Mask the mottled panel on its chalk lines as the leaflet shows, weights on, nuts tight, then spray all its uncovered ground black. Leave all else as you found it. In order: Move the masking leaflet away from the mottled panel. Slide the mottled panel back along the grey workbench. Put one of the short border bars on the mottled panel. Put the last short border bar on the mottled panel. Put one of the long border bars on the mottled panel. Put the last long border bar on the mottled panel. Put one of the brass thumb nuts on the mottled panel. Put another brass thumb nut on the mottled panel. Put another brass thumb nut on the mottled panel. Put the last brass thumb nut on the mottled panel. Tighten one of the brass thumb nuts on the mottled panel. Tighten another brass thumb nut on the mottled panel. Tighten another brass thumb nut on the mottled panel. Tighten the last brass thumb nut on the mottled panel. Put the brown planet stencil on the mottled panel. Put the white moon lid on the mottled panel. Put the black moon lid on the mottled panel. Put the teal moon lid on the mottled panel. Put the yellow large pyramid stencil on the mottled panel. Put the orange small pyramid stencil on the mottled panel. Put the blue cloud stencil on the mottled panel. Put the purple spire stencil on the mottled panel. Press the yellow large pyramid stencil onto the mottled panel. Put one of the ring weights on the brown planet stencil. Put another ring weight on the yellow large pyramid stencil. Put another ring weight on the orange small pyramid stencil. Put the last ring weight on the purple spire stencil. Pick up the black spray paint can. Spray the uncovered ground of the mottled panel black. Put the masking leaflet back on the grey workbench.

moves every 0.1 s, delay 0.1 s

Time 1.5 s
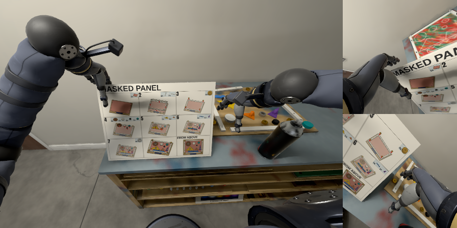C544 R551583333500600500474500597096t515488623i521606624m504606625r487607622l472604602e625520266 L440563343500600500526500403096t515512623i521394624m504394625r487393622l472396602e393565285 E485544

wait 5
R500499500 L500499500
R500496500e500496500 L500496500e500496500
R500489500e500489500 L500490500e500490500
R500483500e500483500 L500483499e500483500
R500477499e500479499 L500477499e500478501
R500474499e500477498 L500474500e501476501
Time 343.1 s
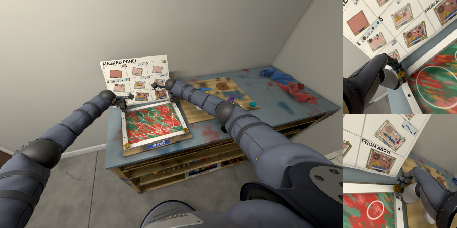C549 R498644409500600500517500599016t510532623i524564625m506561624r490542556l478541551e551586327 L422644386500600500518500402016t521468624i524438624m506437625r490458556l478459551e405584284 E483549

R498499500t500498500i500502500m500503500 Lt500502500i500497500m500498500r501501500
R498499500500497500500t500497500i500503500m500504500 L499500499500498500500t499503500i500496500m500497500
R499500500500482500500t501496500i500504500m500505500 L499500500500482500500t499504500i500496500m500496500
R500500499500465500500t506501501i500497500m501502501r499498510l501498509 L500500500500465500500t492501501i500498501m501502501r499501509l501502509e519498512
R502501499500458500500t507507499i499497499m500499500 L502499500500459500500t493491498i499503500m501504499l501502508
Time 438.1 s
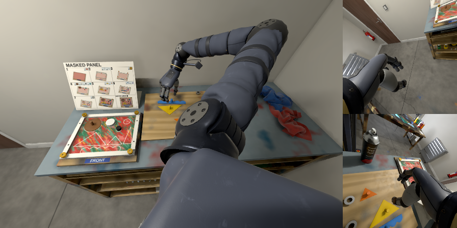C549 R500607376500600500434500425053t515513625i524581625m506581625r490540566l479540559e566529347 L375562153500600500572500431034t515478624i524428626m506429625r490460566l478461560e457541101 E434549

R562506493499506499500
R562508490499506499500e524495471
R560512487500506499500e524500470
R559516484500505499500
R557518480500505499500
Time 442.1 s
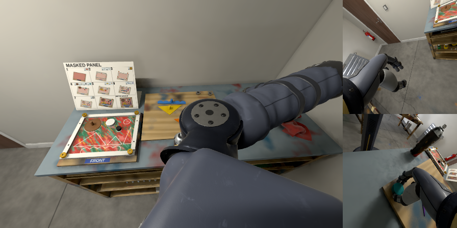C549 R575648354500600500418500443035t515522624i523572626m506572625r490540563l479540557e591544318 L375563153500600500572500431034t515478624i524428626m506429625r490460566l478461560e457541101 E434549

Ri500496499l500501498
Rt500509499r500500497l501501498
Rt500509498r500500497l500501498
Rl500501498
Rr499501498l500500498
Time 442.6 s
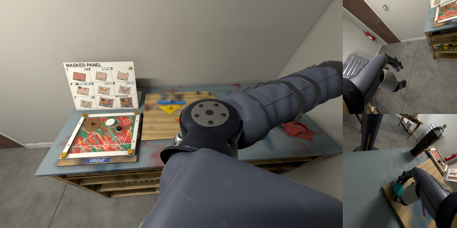C549 R575648354500600500418500443035t515521625i524571625m506571625r491540559l479541554e591544318 L375563153500600500572500431034t515478624i524428626m506429625r490460566l478461560e457541101 E434549

Rl500501498
Ri499496499r500501499
Rt500509498m500495498r500501499
hold
hold
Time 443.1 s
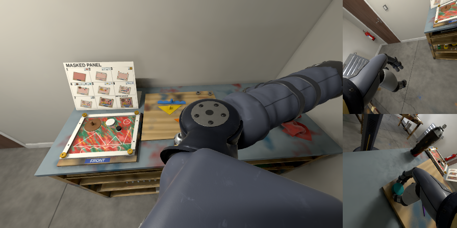C549 R575648354500600500418500443035t515522624i524571625m506571625r490541557l478542551e592544318 L375563153500600500572500431034t515478624i524428626m506429625r490460566l478461560e457541101 E434549

Rt500510499m500495499r500501499
Rt500510498
Rt500511498r500501499
Ri500495499
hold
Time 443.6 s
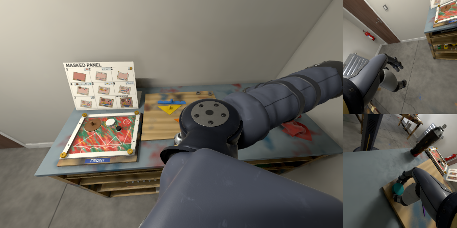C549 R575648354500600500418500443035t515522624i524571625m506572625r490542556l478542551e592544318 L375563153500600500572500431034t515478624i524428626m506429625r490460566l478461560e457541101 E434549

hold
hold
hold
hold
hold
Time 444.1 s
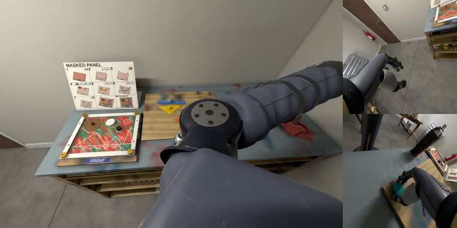C549 R575648354500600500418500443034t515522624i524571625m506572625r490543556l478542551e592544318 L375563153500600500572500431034t515478624i524428626m506429625r490460566l478461560e457541101 E434549

hold
hold
hold
hold
R500498500
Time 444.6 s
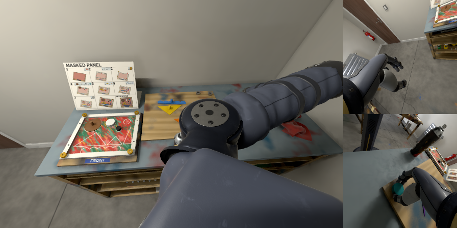C549 R575648354500600500418500443034t515522624i524571625m506572625r490543556l478542551e592544318 L375563153500600500572500431034t515478624i524428626m506429625r490460566l478461560e457541101 E434549

R500488500e499488499
R499476500
R495464500500501500500
R486457501
R468464502500502500500e495473496
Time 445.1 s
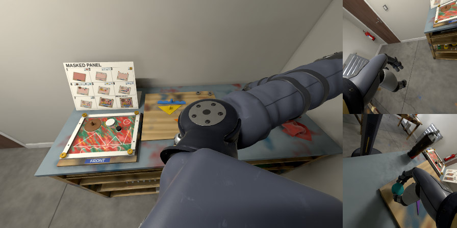C549 R574639354500600501418500443034t515522624i524571625m506572625r490543556l478542551e591536315 L375563153500600500572500431034t515478624i524428626m506429625r490460566l478461560e457541101 E434549

R450477504499503500500e492479505
R441489506499503500500e491488513
R438496507500503501500e490494518
R438499507500503501500
R439500506500504500500
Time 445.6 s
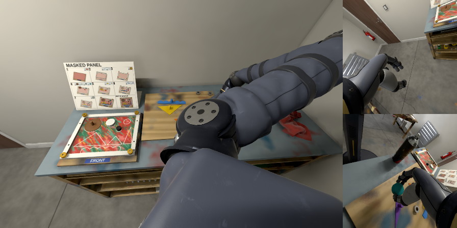C549 R548627356500600500415500447034t515522624i524571625m506572625r490543556l478542551e587526319 L375563153500600500572500431034t515478624i524428626m506429625r490460566l478461560e457541101 E434549

R439500505500504500500
R438500506500503501500e482504530
R438500507500503501500e479504532
R438500506501504501500t501510498m500494498
R438500506501504501500
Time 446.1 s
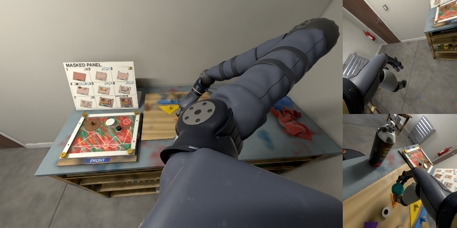C549 R514627359501600499412500452034t515522624i524571625m506572625r490543556l478542551e578527335 L375563153500600500572500431034t515478624i524428626m506429625r490460566l478461560e457541101 E434549

R438499506500503501500
R438499506500503500500
R439500506501504500500
R438500506501504501500
R438500506500503501500
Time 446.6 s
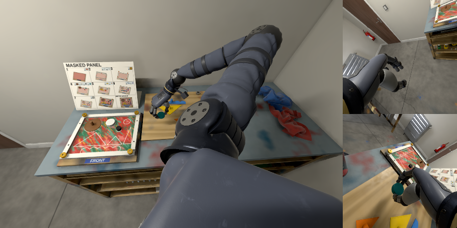C549 R480627362501600500409501458034t515522624i524571625m506571625r490543556l478542551e562535352 L375563153500600500572500431034t515478624i524428626m506429625r490460566l478461560e457541101 E434549

R439500506500503500500
R439500506500504500500
R439502506501504501500
R440507506501504501500
R449519505
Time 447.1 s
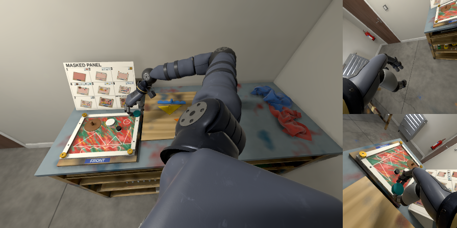C549 R446628365500600499407500464034t515522624i524571625m506571625r490543556l478542551e541556363 L375563153500600500572500431034t515478624i524428626m506429625r490460566l478461560e457541101 E434549

R461529503500502500500
R479530502
R495524501
R502514500
hold
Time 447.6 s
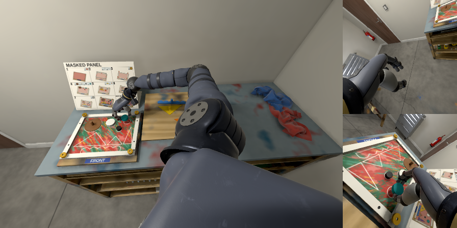C549 R429640366500600499406500467034t515522624i524571625m506571625r490543556l478542551e525571364 L375563153500600500572500431034t515478624i524428626m506429625r490460566l478461560e458541101 E434549

hold
R500500501501500500500
hold
hold
hold
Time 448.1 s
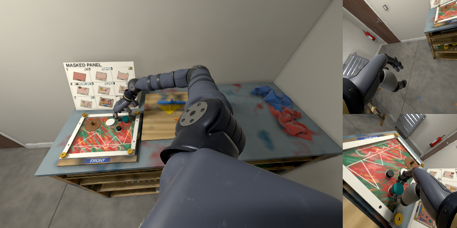C549 R429642367500600500405500467034t515522624i524571625m506571625r490543556l478542551e525571364 L375563153500600500572500431034t515478624i524428626m506429625r490460566l478461560e457541101 E434549

hold
hold
R501506500
R502512501
R502513501
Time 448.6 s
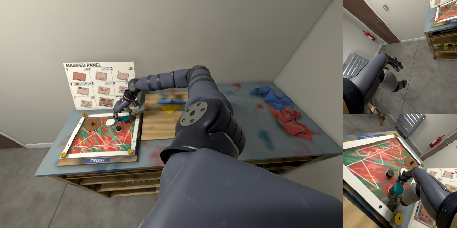C549 R429642367500600500405500467034t515522624i524571625m506571625r490543556l478542551e525571364 L375563153500600500572500431034t515478624i524428626m506429625r490460566l478461560e457541101 E434549

R501510501
hold
hold
R500501499
hold
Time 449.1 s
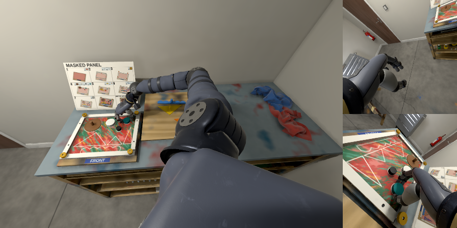C549 R429647367500600500405500467034t515522624i524571625m506571625r490543556l478542551e525573364 L375563153500600500572500431034t515478624i524428626m506429625r490460566l478461560e457541101 E434549

hold
hold
hold
hold
hold
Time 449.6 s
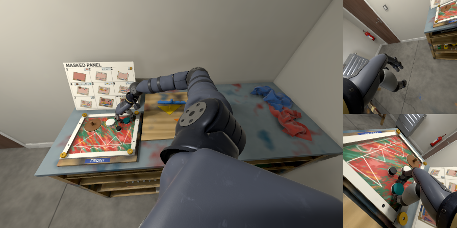C549 R429647367500600500405500467034t515522624i524571625m506571625r490543556l478542551e525573364 L375563153500600500572500431034t515478624i524428626m506429625r490460566l478461560e457541101 E434549

hold
hold
hold
hold
hold
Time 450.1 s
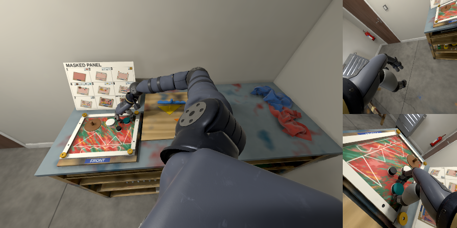C549 R429647367500600500405500467034t515522624i524571625m506571625r490543556l478542551e525573364 L375563153500600500572500431034t515478624i524428626m506429625r490460566l478461560e457541101 E434549

hold
hold
hold
hold
hold
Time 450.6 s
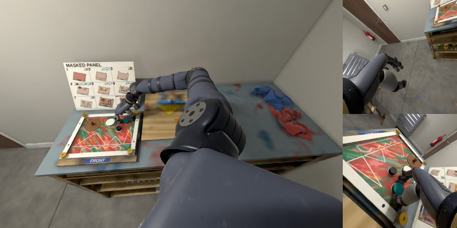C549 R429647367500600500405500467034t515522624i524571625m506571625r490543556l478542551e525573364 L375563153500600500572500431034t515478624i524428626m506429625r490460566l478461560e457541101 E434549

hold
hold
hold
hold
hold
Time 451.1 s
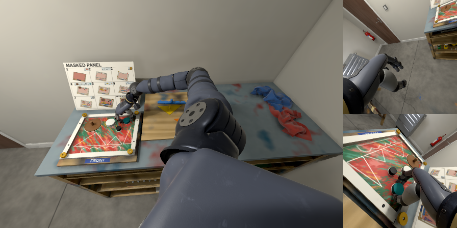C549 R429647367500600500405500467034t515522624i524571625m506571625r490543556l478542551e525573364 L375563153500600500572500431034t515478624i524428626m506429625r490460566l478461560e457541101 E434549

hold
hold
hold
Rt500506499i499497499m500497499
Rt500501500i500499500m500499500
